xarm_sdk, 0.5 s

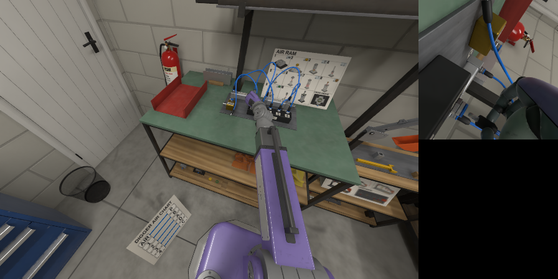R 806 185 920, 95 -27 -16, 28 96 4, 0, tips 17 36 104, 19 58 104, 7 32 69, -8 29 63, -17 31 56. Base. Head 20 50. Camera 28 198 1396, 60 22 -77, 34 -94 0
arm.set_servo_cartesian([806.4, 185.0, 919.7, 166.1, 80.4, 149.8])
arm.set_gripper_position(0)
arm.move_thumb(17.2, 36.1, 104.1)
arm.move_index(18.9, 58.2, 104.2)
arm.move_middle(6.7, 32.2, 69.1)
arm.move_ring(-7.6, 28.5, 63.3)
arm.move_little(-17.3, 30.9, 55.9)
base.move(0.0, 0.0, 0.0)
head.move(20.1, 50.0)

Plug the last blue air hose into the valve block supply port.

arm.set_servo_cartesian([807.5, 184.2, 908.2, 157.1, 80.1, 140.8])
arm.set_gripper_position(3)
arm.move_thumb(18.2, 45.2, 98.0)
arm.move_index(21.0, 47.6, 97.7)
arm.move_middle(6.7, 32.2, 70.1)
arm.move_ring(-7.9, 28.6, 61.7)
arm.move_little(-16.4, 30.8, 56.3)
base.move(0.0, 0.1, 0.0)
